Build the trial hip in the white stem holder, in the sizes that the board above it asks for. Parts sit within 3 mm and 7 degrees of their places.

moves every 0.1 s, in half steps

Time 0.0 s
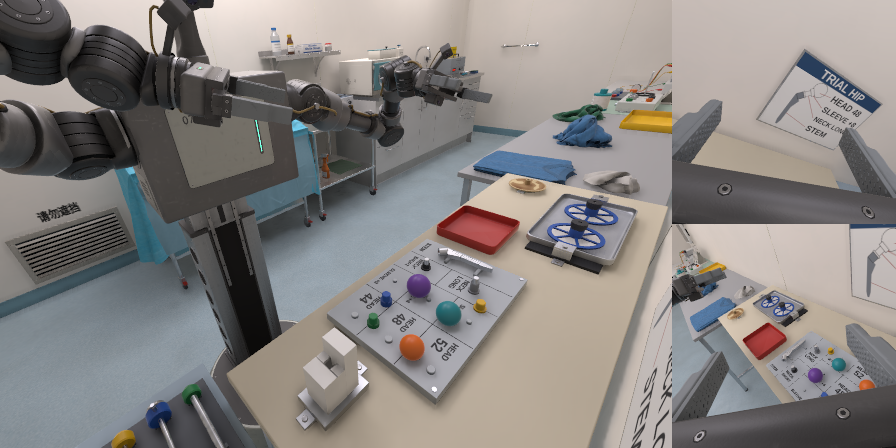C530 R484518368594529520519508402110e377490308 L580528431547507412419465454110e548569532

hold
B499500505
B497500519
L499500502 B494500537
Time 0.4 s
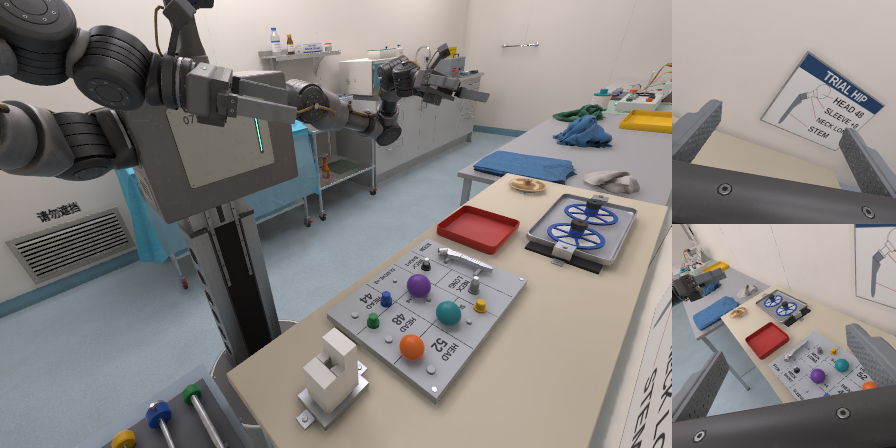C530 R486518370593529523522508403110e379490307 L580528436550507414420465451110e546569535

L499500506 B491500554
R501498507 L500500509 B489499564
B488499568
B489499563
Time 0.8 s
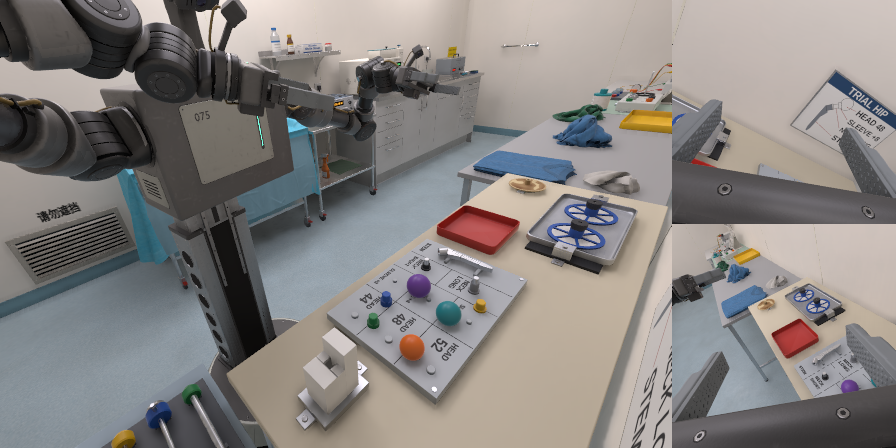C530 R496518388587529539539508408110e401490306 L576528470565507424430465438110e526569558

R499500497 B491500554
B493500540
B496500522
L502500496
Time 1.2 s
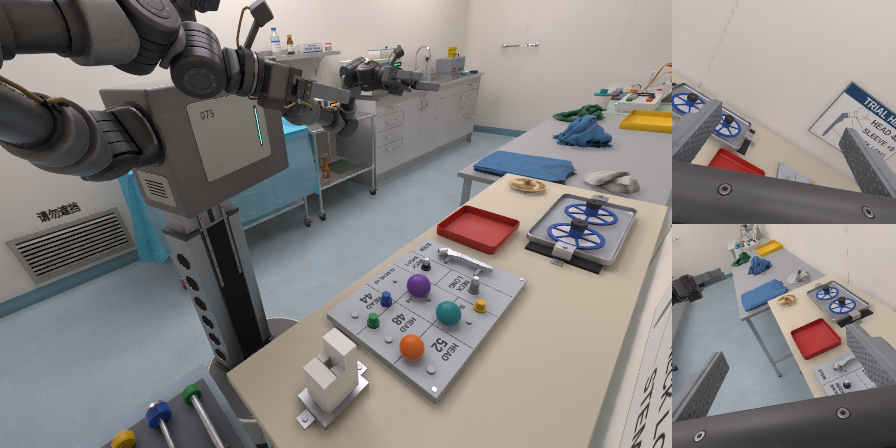C530 R500518397583529548548508413110e416490307 L571528487572507431437465431110e509569572

R500500496 L501500494
hold
R499500497
hold
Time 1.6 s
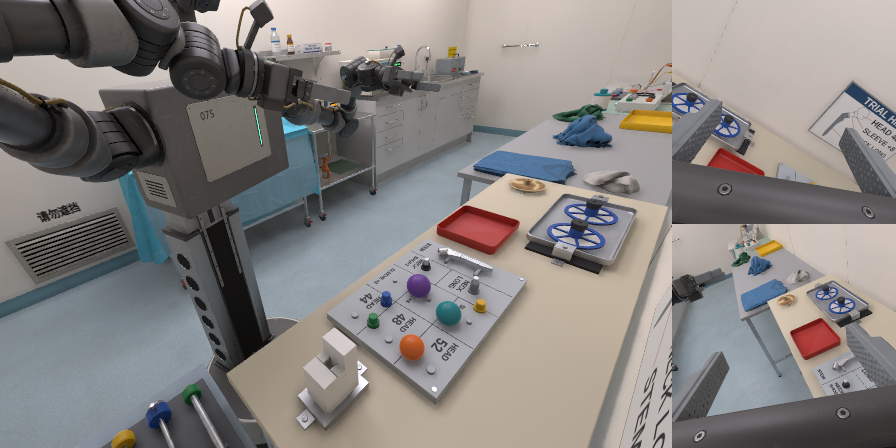C530 R500518396583529548548508412110e416490307 L571528486572507431437465431110e510569572

hold
hold
hold
R508514501497502501496
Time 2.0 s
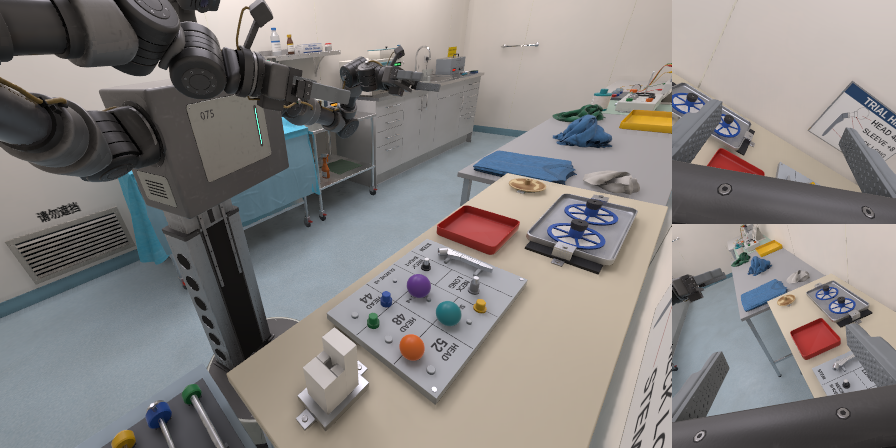C530 R500518396583529548548508412110e416490307 L571528486572507431437465431110e510569572

R520528504497506501489
R535552509494510504500
R549572513491512505490
R557584514489516506500
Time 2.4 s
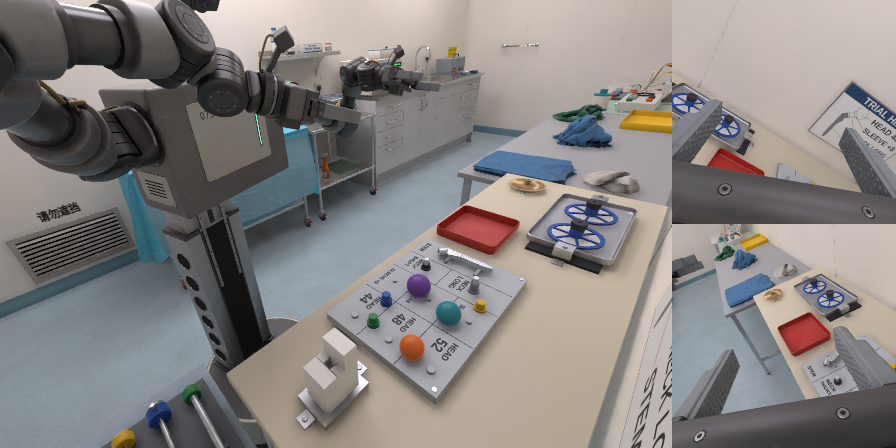C530 R508530398585534540541505409089e427490310 L571528486572507431437465431110e510569572

R562590514487518505492e607504555
R561592516487518505500e605506563
R561594516489518506491e603514569
R561592516489518506500e598518575
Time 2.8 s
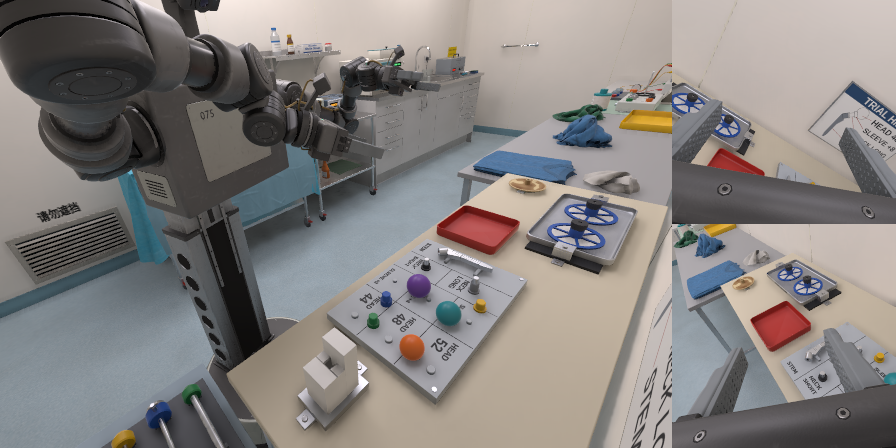C530 R521549402588540526529498404072e449493323 L571528486572507431437465431110e510569572

R562592514487518505492e592524579
R562594514487518505500e588530584
R560592513487518505490e581534585
R560592513489518506500e574540587
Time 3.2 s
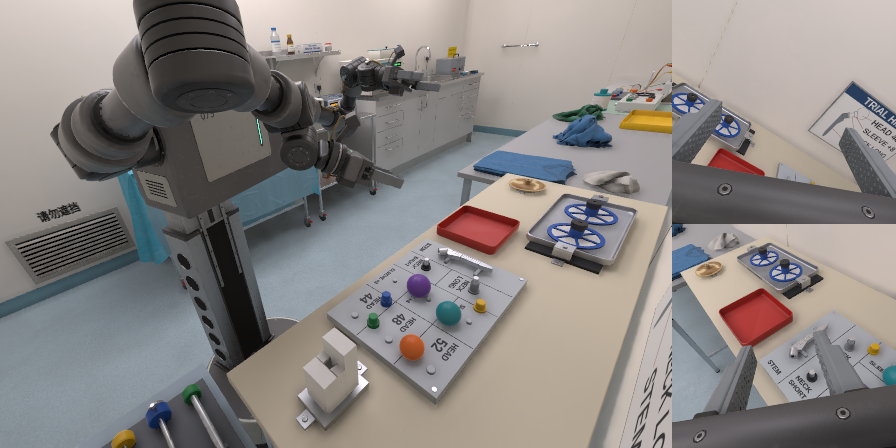C530 R534568404588545512518490402054e467499339 L571528486572507431437465431110e510569572

R560592513489518506492e567550586
R560592513487518505500e561560585
R560590513487518505491e552564581
R560592513489518506500e545568581
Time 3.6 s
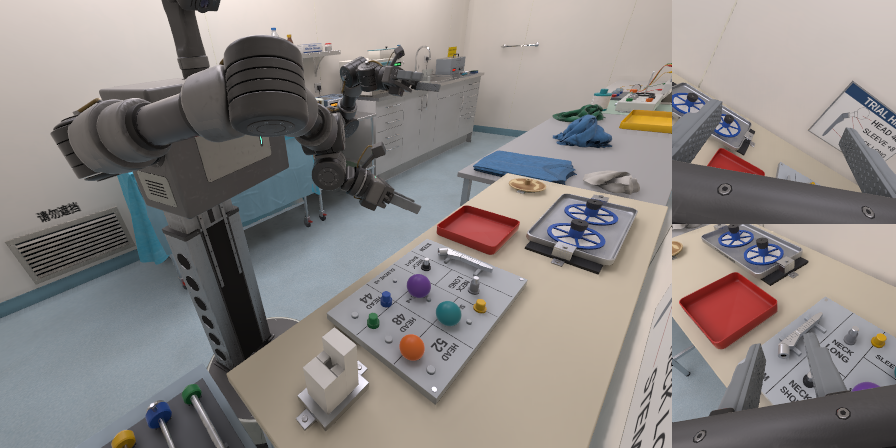C530 R546587407587549497507482402037e480511356 L571528486572507431437465431110e510569572

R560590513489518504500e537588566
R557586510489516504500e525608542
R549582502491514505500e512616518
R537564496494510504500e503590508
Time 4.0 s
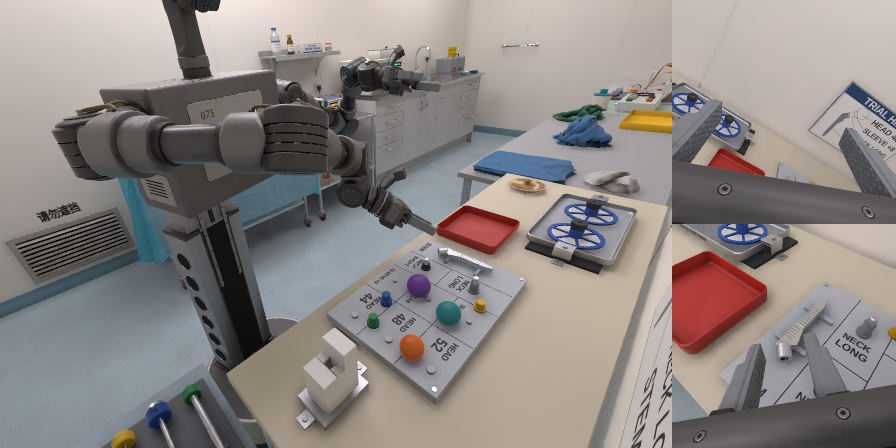C530 R557604409584551484497475403037e485531366 L572528486572507431437465431110e510569572

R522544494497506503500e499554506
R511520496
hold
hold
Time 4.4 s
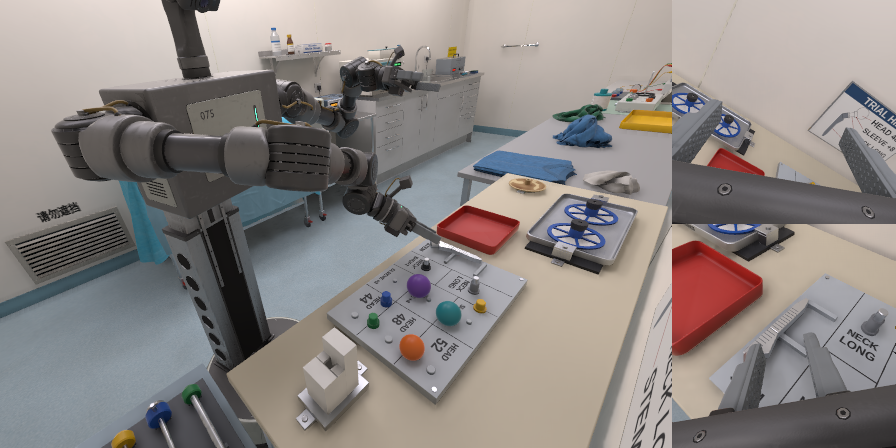C530 R559608409584552482495474404037e486538367 L571528486572507431437465431110e510569572

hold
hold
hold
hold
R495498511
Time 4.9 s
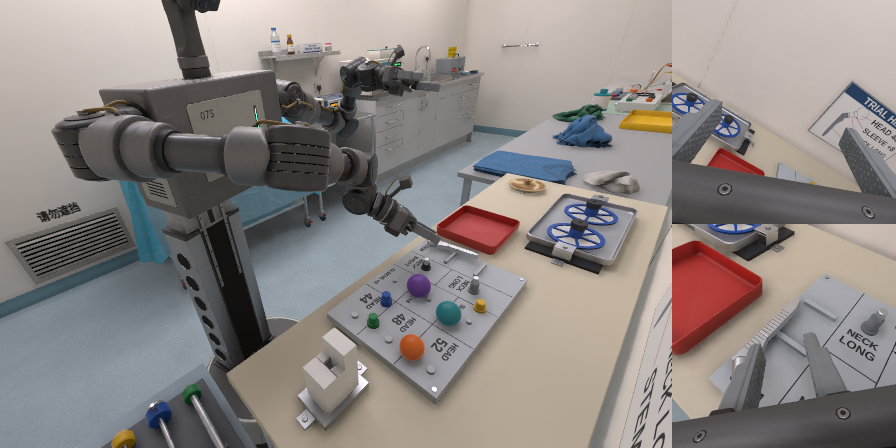C530 R559608409584552482495474403037e485538367 L571528486572507431437465431110e510569572

R491498525500498500500e499520506
R486498542498496499500e502534510
R483496549499496497500e499534522
R484498546e503526523
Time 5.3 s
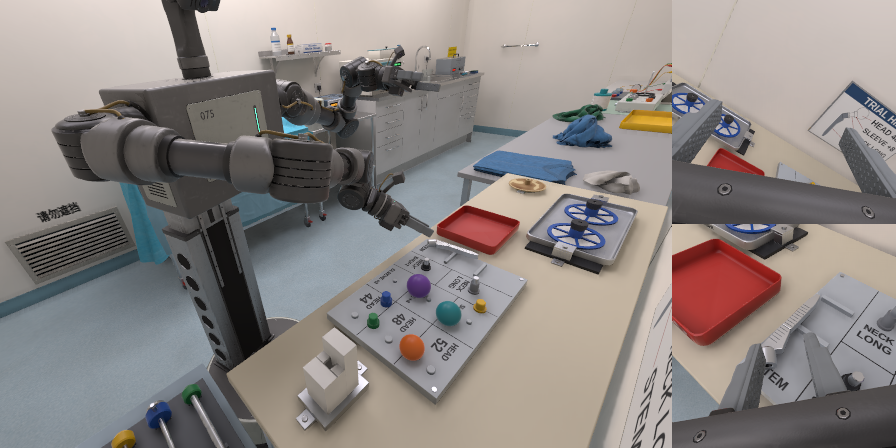C530 R556607417585551484498474404037e486543369 L571528486572507431437465431110e510569572

R490500533500498500500e501520518
R495500515e499514508
R498500504
hold
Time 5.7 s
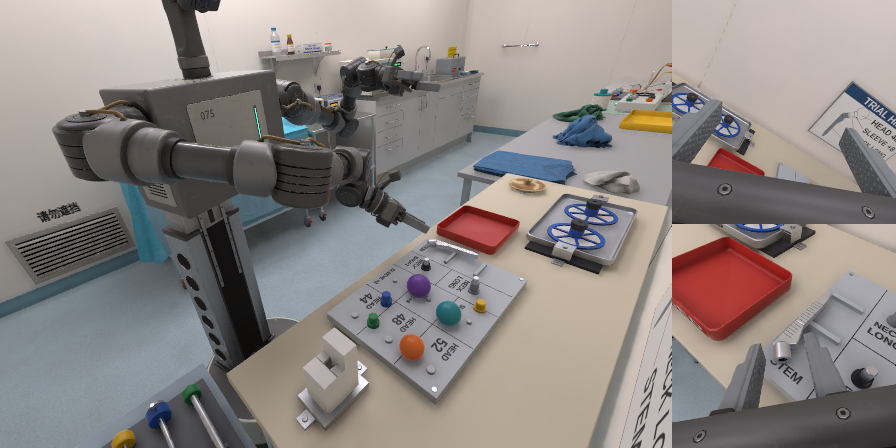C530 R556608420585551485498474404037e486546372 L571528486572507431437465431110e510569572

hold
R507510499
R513522499e500508500
R520534498e497522497
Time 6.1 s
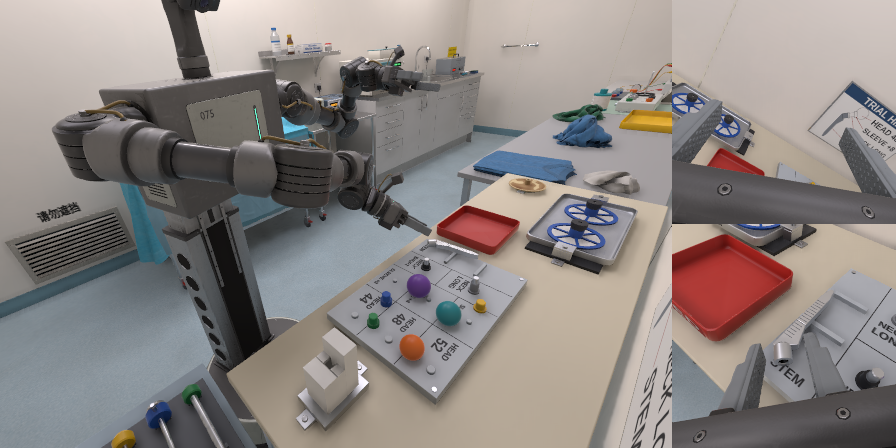C530 R557610421585551485498474404037e486547372 L571528486572507431437465431110e510569572

R521540496502502501500e494530498
R519538495e494530498
R515530496
R508516497
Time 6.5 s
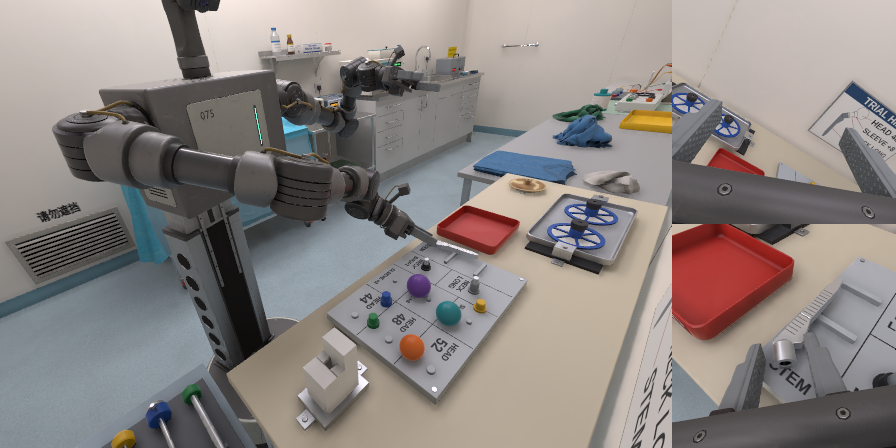C530 R561618420584552484497474403037e485552372 L571528486572507431437465431110e510569572

hold
hold
R500500500500500500463
R500500500
hold
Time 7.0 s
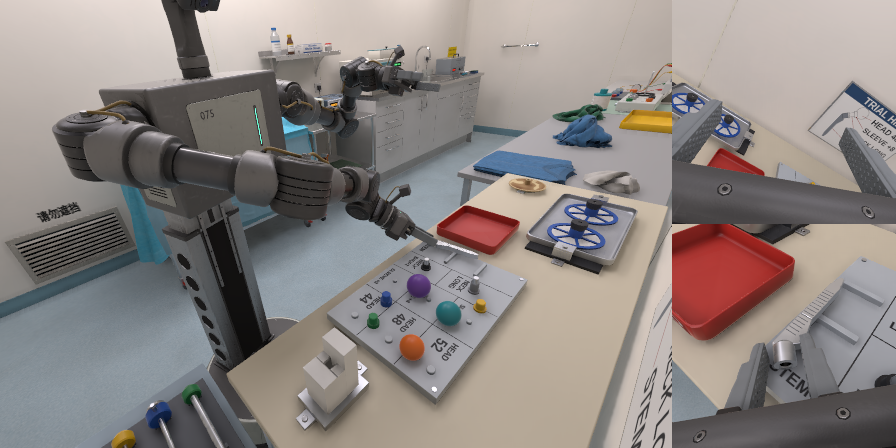C530 R562618420584551484497474403023e485552372 L571528486572507431437465431110e510569572

hold
hold
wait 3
R498484499
R495466496
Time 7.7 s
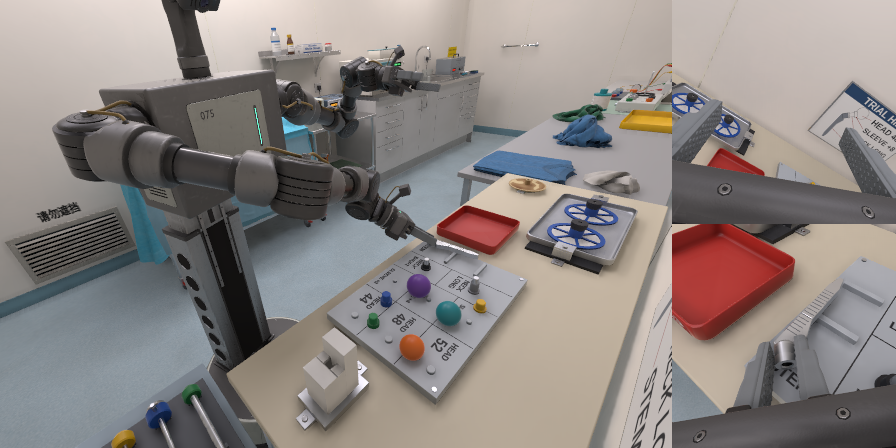C530 R561617420584552484498474403020e485552372 L572528486572507431437465431110e510569572

R484448476507500505500
R470442454514500513500
R453440432522500519500
R446446420525500522500
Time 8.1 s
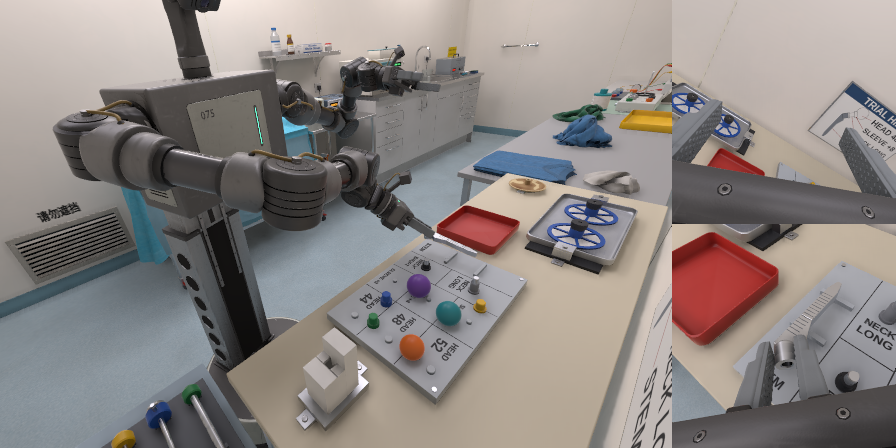C530 R556606412580559489499483401020e482549358 L572528486572507431437465431110e510569572

R442450414526500525500
R442452414526500526500e454462399
R441452415526502526500e450456400
R442452418526502525500e443436401
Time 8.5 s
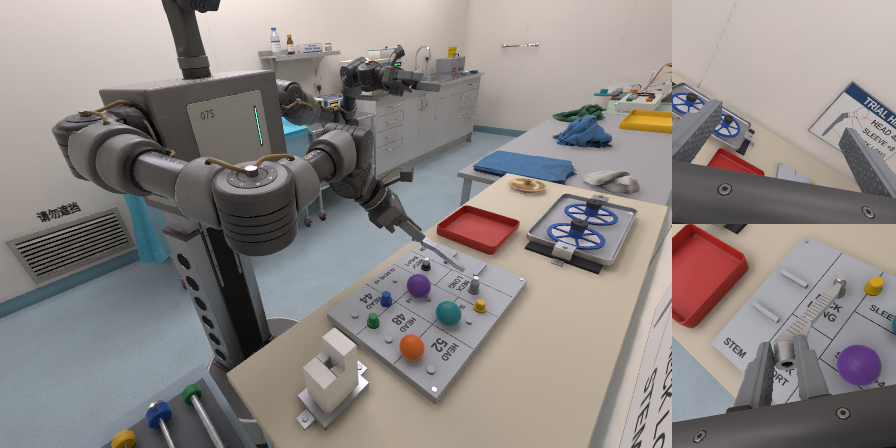C530 R544596395568573502500502400020e472543337 L572528486572507431437465431110e510569572

R441450415528500525500e430438404
R441450415528500525500e425454411 Le500500500
R440450417526500526500e420454419 Le496500498
R440446417526500525500e416442426
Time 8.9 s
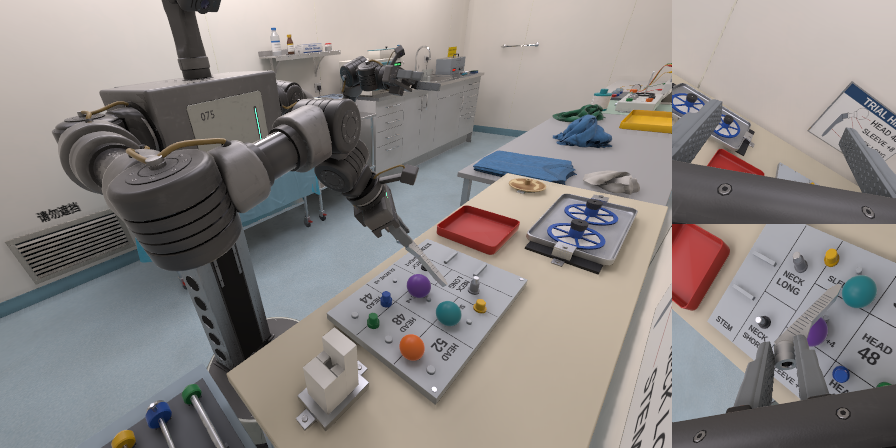C530 R532586378554583517498521402020e458532319 L572527486572507431437465431110e510568572

R437452418526500525500
R440448417528500525500
R441450415527500527500e427458457
R441452415528500525500e427458462
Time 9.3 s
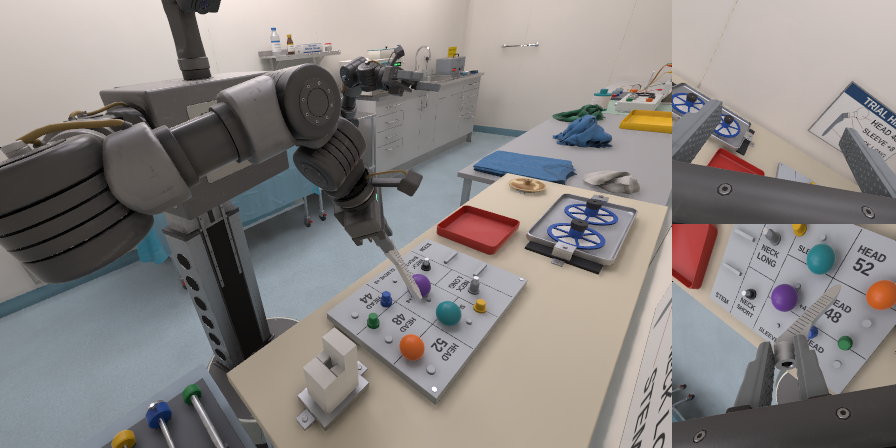C530 R519576361538586533492539408020e441524307 L571528486572507431437465431110e510569573

R439456415526500525500e434454471
R437462414526500525500e440456478
R438464412526502525500e448444488
R437470409527502527500e460442496
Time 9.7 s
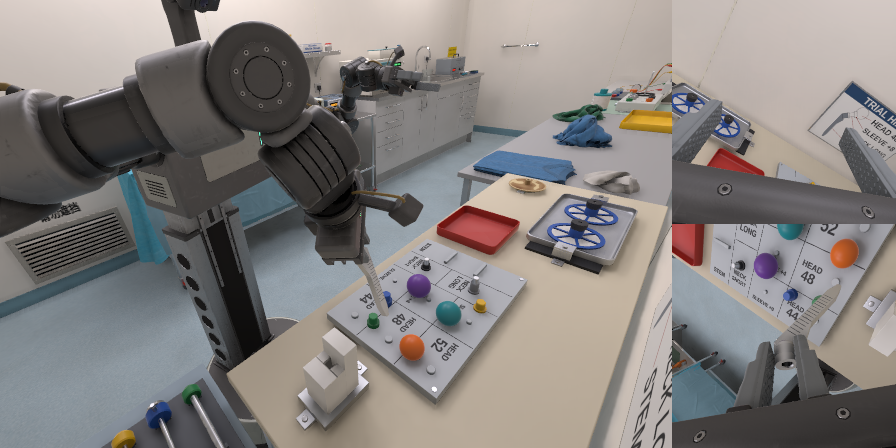C530 R507568343523584549484553417020e428515302 L571528486572507431437465431110e510569572

R437474409527500527500e477436507
R440482413526500525500e499438517
R452508431525500524500e519458521
R465536450525500524500e541486522
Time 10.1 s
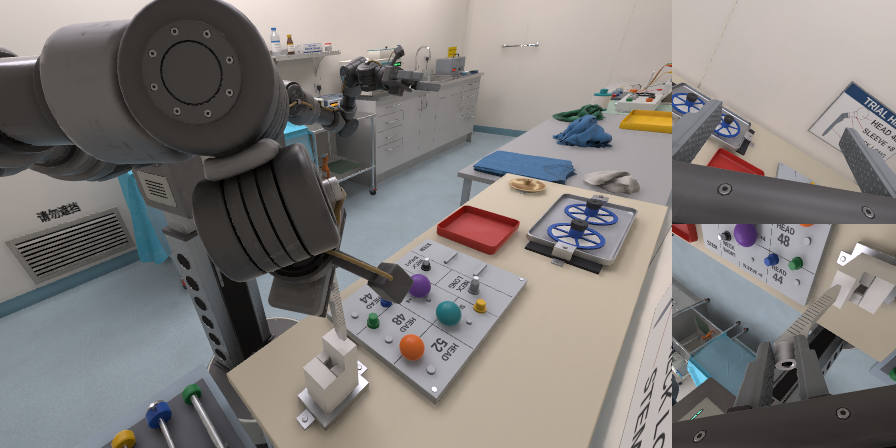C530 R495565326509575565473565429020e427503305 L571528486572507431437465431110e510569572

R481550474518500519500e542512514
R493542491510500511500
R496524498
hold
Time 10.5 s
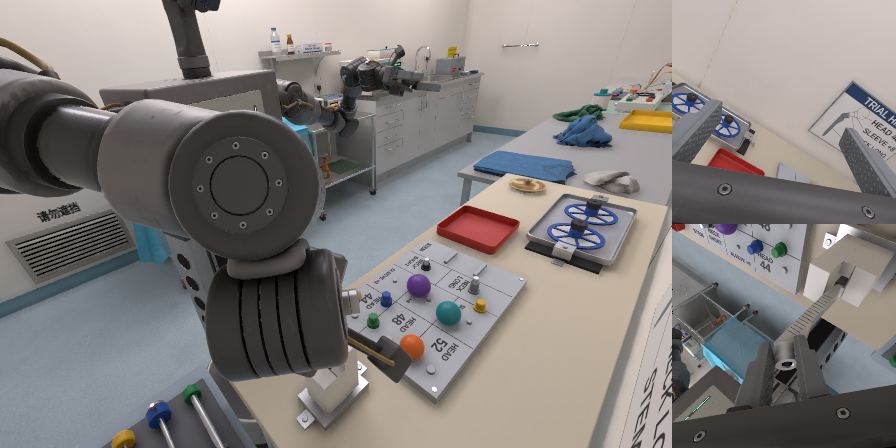C530 R492574323503570572467568435020e434506307 L572528486572507431437465431110e510569572

hold
hold
R502504501500506500500
R502508501501510498500
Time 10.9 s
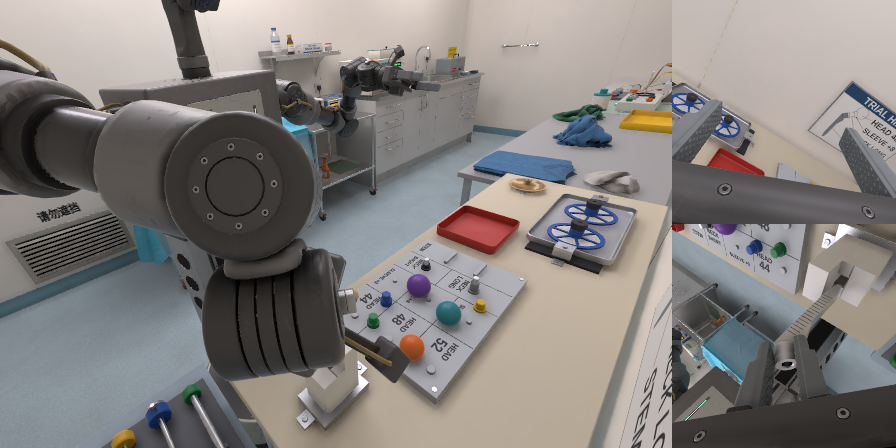C530 R492574323504570571466568435020e432507306 L572528486572507431437465431110e510569572

R501514498501512498500
R501514498499510497500
R500518500501506498500
R502518501
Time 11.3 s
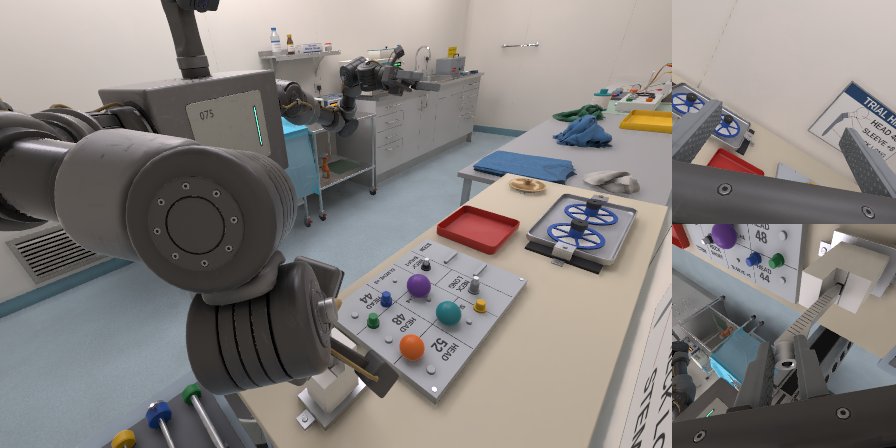C530 R492577323510570571463569437020e427511302 L571528486572507431437465431110e510569572

R502522501
R502522501
R500522500
R500522500
